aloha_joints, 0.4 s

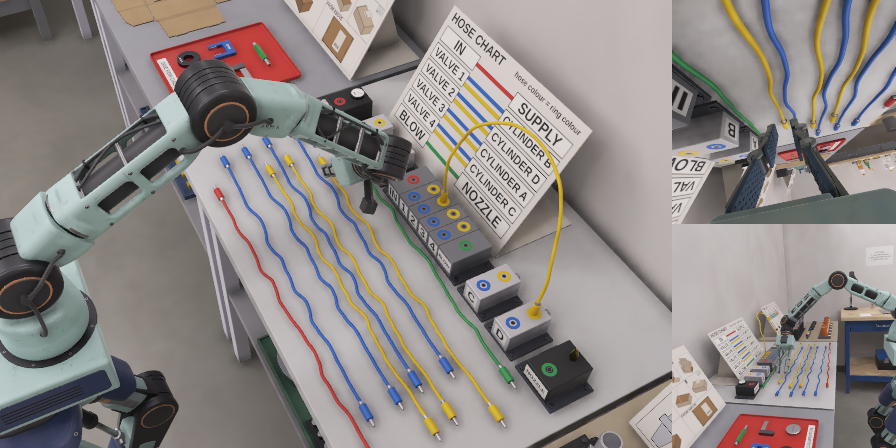R joints -1 56 -2 78 56 62 54, 623 199 49, 0 70 -71, -100 -2 -1, 24. Torso joints 377. Base. Camera 149 -757 1121, 29 58 -76, 90 -44 0
[-0.026, 0.978, -0.038, 1.354, 0.970, 1.079, 0.949, 0.18, 0.377, 0.000, 0.000, 0.000]

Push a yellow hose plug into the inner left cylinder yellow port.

[-0.053, 1.006, -0.028, 1.326, 0.977, 1.062, 0.974, 0.10, 0.377, 0.000, 0.000, 0.000]
